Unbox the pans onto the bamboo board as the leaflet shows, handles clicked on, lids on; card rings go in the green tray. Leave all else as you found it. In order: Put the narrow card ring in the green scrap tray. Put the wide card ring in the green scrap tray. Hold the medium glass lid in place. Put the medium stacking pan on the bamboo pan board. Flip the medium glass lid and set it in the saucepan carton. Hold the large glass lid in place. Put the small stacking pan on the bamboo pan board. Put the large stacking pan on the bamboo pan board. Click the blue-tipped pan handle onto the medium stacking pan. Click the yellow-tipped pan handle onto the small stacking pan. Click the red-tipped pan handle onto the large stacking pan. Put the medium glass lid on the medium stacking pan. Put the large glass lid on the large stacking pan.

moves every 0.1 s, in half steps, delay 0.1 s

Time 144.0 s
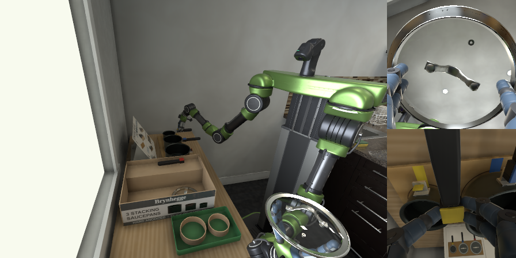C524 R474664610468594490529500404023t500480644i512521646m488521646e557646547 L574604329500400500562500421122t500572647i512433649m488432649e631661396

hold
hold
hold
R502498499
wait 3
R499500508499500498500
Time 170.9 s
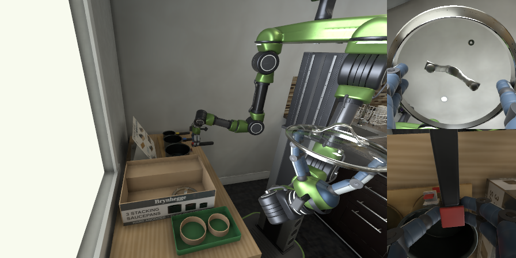C524 R507655529494600497530499405024t500480644i512521646m488521646e601609510 L574548328500400500562500421122t500572647i512433649m488432649e631605396

R490536556499494496500
R496538538499496498500
R500536521
R502526509
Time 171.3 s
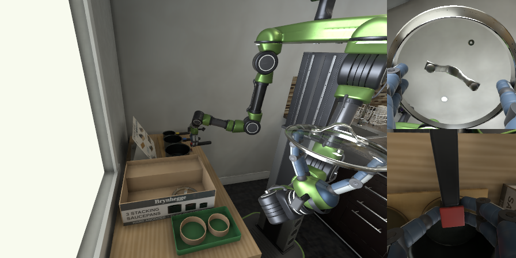C524 R504661539498600495534496406024t500480644i512521646m488521646e597608510 L574548329500400500562500421122t500572647i512433649m488432649e631605396

R503516503
R501506502
hold
hold
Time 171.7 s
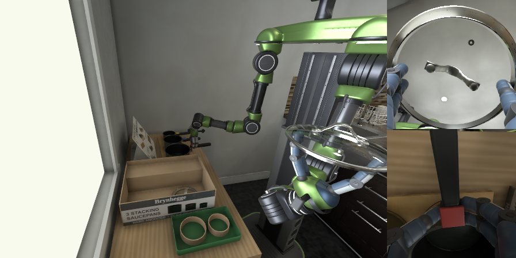C524 R504665540497600495534496406024t500480644i512521646m488521646e597608510 L574548329500400500562500421122t500572647i512433649m488432649e631605396

hold
R503500500
R504502499
R503504497
R503508497
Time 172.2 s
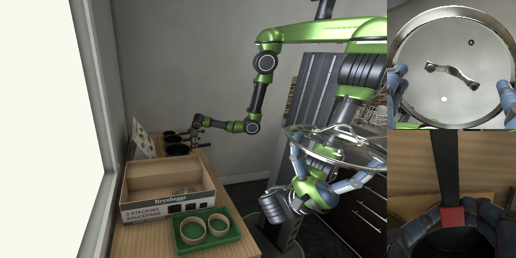C524 R504666540497600495534497406024t500480644i512521646m488521646e597608510 L574548329500400500562500421122t500572647i512433649m488432649e631605396

R503510500
R501512502
R501512502
R501512502
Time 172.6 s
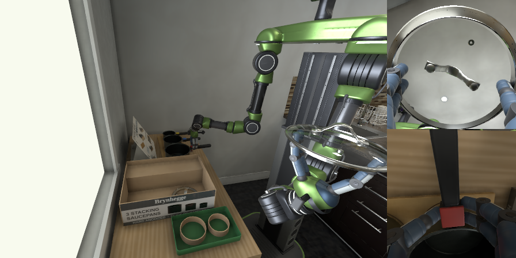C524 R504668540498600495534497406024t500480644i512521646m488521646e597608510 L574548329500400500562500421122t500572647i512433649m488432649e631605396

R503508500
Rt500523490i500476489
hold
hold
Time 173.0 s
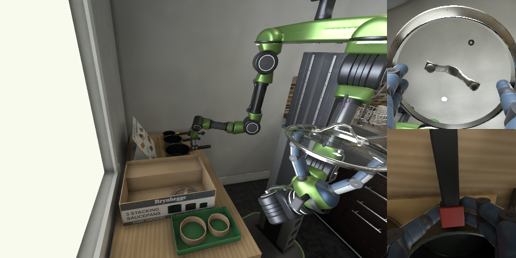C524 R504670539497600495534497406024t500480644i512520646m488521646e597608510 L574548329500400500562500421122t500572647i512433649m488432649e631605396

R501504502
R501510502
R501512502
R501512502
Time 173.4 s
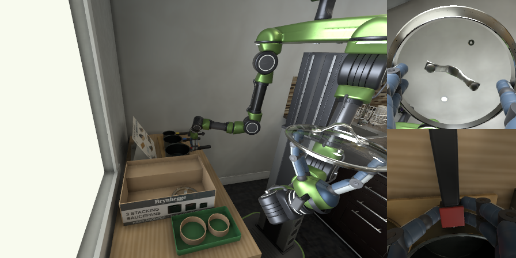C524 R504671540497600495534497406023t500480644i512520646m488521646e597608510 L574548329500400500562500421122t500572647i512433649m488432649e631605396

R503512500
R503516500
R501518502
R501518502
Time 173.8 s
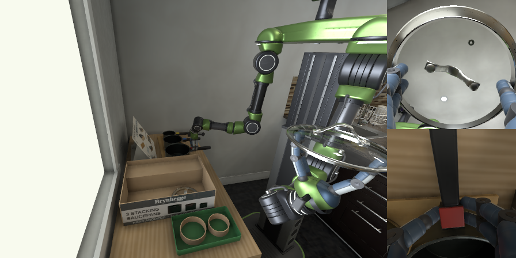C524 R504671540497600496534497406023t500480644i512520645m488520646e597608510 L574548328500400500562500421122t500572647i512433649m488432649e631605396

R503518500
Rt500526488i500479493m500479492
R503510500
R503502500
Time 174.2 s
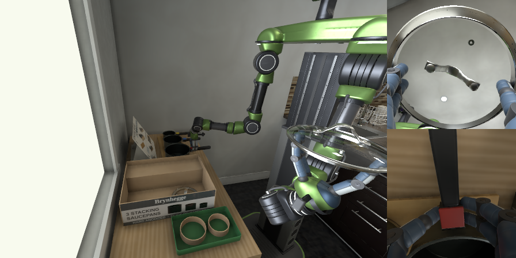C524 R504671540497600496534497406023t500480644i512520645m488520645e596608510 L574548328500400500562500421122t500572647i512433649m488432649e631605396

R503496500
R503492500
R503492500
R504492502
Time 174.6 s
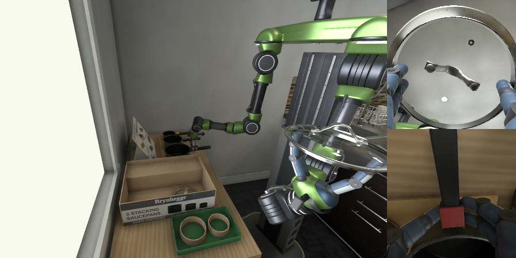C524 R504671539498600495534496406024t500480644i512521646m488521646e597609510 L574548329500400500562500421122t500572647i512433649m488432649e631605396

hold
hold
R501494502
hold
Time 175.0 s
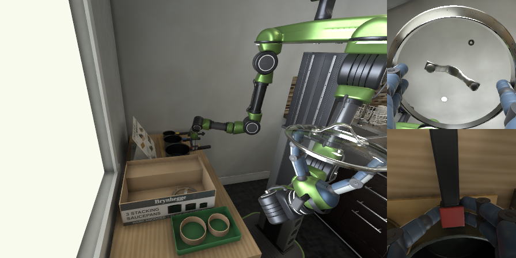C524 R504671540498600495534496406024t500480644i512521646m488521646e597609510 L574548329500400500562500421122t500572647i512433649m488432649e631605396

hold
R503496500500500500500
hold
Rt500520492i500483494m500483494
R503498500t500507498i500494499m500494499
R503500500t500499500i500501500m500501500
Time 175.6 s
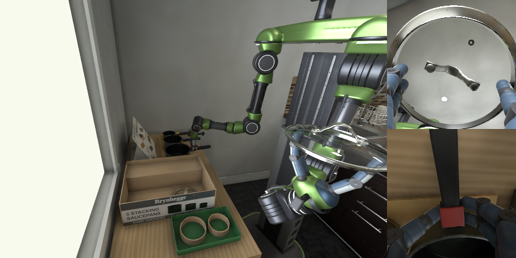C524 R504671540498600495534496406025t500479644i512521646m488521646e597608510 L574548329500400500562500421122t500572647i512433649m488432649e631605396

Rt500498500i500502500m500502500
Rt500498500i500503500m500503500
Rt500497500i500503500m500503500
R501498502
R501486502i500503500m500503500
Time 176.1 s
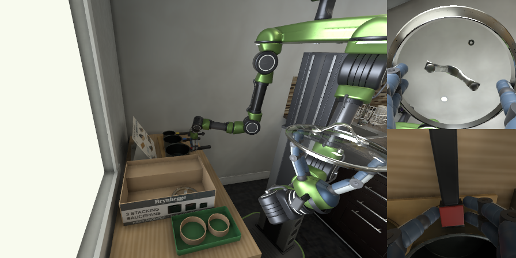C524 R504671540498600495534496406031t500476644i512524647m488524646e597608510 L574548329500400500562500421122t500572647i512433649m488432649e631605396

R501468502t500498501
R503446500t500497501i500502500m500502500
R503434500
R503436500i500501500
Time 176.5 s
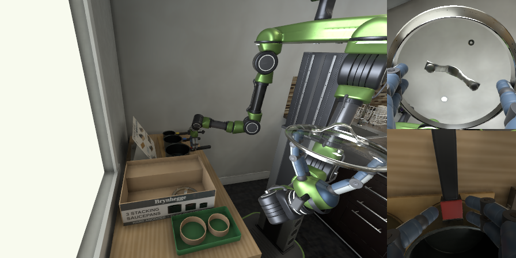C524 R504664540498600495534496406037t500473645i512527647m488527646e597608510 L574548329500400500562500421122t500572647i512433649m488432649e631605396

R503450500t500499500
R501470502t500499500
hold
hold
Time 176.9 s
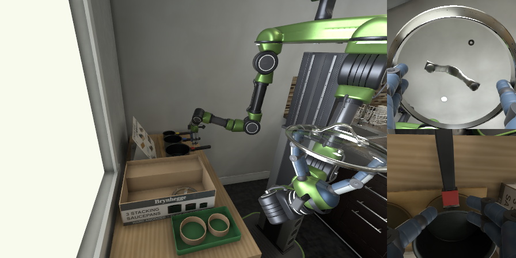C524 R504656539497600495534496406039t500471645i512528647m488528647e597608510 L574548329500400500562500421122t500572647i512433649m488432649e631605396

hold
R501494483500494500500t500504500i500496500m500496500
R499490462500486500500t500504499i500497499m500497499
R494482426503472500500t500513496i500490497m500490497
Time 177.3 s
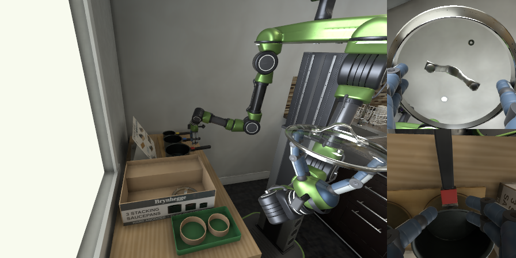C524 R504655538498600495536496407036t500473645i512526647m488526646e596608510 L574548329500400500562500421122t500572647i512433649m488432649e631605396

R491474397503460500500t500502500i500498500m500498500
R490466374503448500500t500509498i500493499m500493499
R487464366500440500500t500496502i500503501m500503501
R488470360500434500500i500502501m500502501
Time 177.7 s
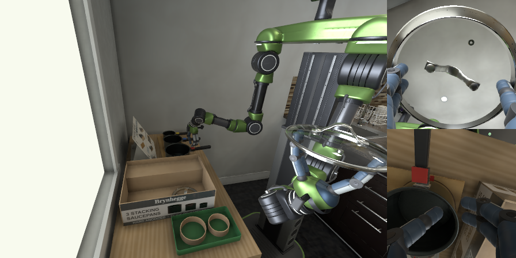C524 R502651519499600497559499419021t500481643i512520645m488520645e599609510 L574548329500400500562500421122t500572647i512433649m488432649e631605396

R487480359500434500500
R487494359501436502500
R487508359501442502500
R487524359500448500500
